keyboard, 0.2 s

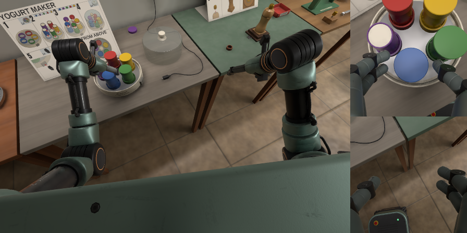R 254 431 407, -1 84 54, 100 0 1, 86, tips 0 -52 146, 12 51 147, -12 51 147. L -301 512 490, -2 86 50, 99 8 -10, 66, tips 0 46 146, 12 -35 147, -12 -40 147. Base. Camera 638, 0 89 47, 100 0 0

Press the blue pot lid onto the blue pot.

R> d1 L> a21 r7 w1 z10 thumb 0 -3 0
